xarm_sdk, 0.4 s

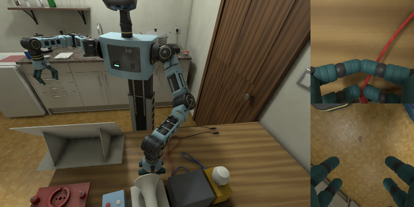R 236 -501 260, 0 -1 -100, 98 -22 0, 64, tips 19 -40 131, 19 40 131, -19 40 131, -19 -39 131. L 502 287 32, -5 -3 -100, -36 93 -1, 0, tips 19 4 110, 19 -7 111, -19 -9 108, -19 9 108. Base. Camera 815 388 697, -76 -22 -61, -29 96 2
right.set_servo_cartesian([236.1, -500.7, 260.4, 179.8, 0.4, 77.3])
right.set_gripper_position(485)
right.move_thumb(18.6, -39.9, 131.3)
right.move_index(18.6, 40.0, 131.1)
right.move_middle(-18.6, 40.2, 131.0)
right.move_ring(-18.6, -39.4, 131.5)
left.set_servo_cartesian([502.2, 287.5, 31.9, -179.6, -3.3, -158.7])
left.set_gripper_position(0)
left.move_thumb(18.6, 3.6, 110.2)
left.move_index(18.6, -7.3, 110.5)
left.move_middle(-18.6, -9.2, 107.9)
left.move_ring(-18.6, 8.8, 108.2)
base.move(0.0, 0.0, 0.0)

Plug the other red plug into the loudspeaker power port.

right.set_servo_cartesian([236.4, -500.8, 260.3, 179.8, 0.4, 77.3])
right.move_thumb(18.6, -39.9, 131.2)
right.move_index(18.6, 40.0, 131.5)
right.move_middle(-18.6, 40.8, 130.6)
right.move_ring(-18.6, -39.7, 131.5)
left.set_servo_cartesian([516.0, 295.4, 33.4, -179.6, -3.2, -158.8])
left.move_thumb(18.6, -2.3, 106.2)
left.move_index(18.6, 1.7, 104.5)
left.move_middle(-18.6, -5.2, 104.9)
left.move_ring(-18.6, 3.7, 105.2)
